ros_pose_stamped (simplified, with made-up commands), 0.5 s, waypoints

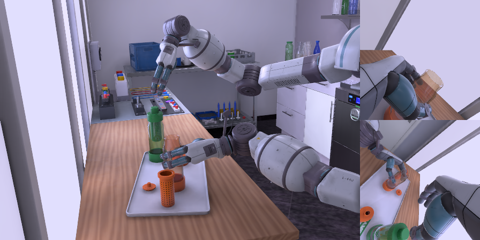R 695 -583 313, 27 -20 -94, 58 81 0, 64, tips 21 16 153, 30 100 155, 6 100 154. L 757 -371 125, 47 -81 -35, -87 -49 -3, 54, tips 26 -20 153, 31 -94 155, 5 -96 155. Camera 1197 619 576, -41 -86 -29, -89 45 -5
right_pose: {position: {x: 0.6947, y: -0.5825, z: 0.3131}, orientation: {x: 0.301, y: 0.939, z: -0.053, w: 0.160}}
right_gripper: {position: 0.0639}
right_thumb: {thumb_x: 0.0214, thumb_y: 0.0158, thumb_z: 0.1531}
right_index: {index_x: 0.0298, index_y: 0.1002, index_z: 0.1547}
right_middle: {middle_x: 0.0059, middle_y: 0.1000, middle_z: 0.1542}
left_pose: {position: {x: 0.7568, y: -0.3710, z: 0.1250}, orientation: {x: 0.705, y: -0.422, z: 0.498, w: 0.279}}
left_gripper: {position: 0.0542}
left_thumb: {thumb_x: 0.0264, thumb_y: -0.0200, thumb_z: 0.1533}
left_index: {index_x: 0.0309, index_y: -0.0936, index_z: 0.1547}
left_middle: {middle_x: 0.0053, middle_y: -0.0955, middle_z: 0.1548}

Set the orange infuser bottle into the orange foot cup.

right_pose: {position: {x: 0.6956, y: -0.5825, z: 0.3134}, orientation: {x: 0.302, y: 0.938, z: -0.052, w: 0.160}}
right_gripper: {position: 0.0643}
right_thumb: {thumb_x: 0.0215, thumb_y: 0.0151, thumb_z: 0.1531}
right_index: {index_x: 0.0297, index_y: 0.1005, index_z: 0.1547}
right_middle: {middle_x: 0.0059, middle_y: 0.1001, middle_z: 0.1543}
left_pose: {position: {x: 0.7057, y: -0.3565, z: 0.1326}, orientation: {x: 0.706, y: -0.421, z: 0.495, w: 0.282}}
left_gripper: {position: 0.0391}
left_thumb: {thumb_x: 0.0261, thumb_y: -0.0550, thumb_z: 0.1443}
left_index: {index_x: 0.0297, index_y: -0.0694, index_z: 0.1493}
left_middle: {middle_x: 0.0058, middle_y: -0.0816, middle_z: 0.1514}
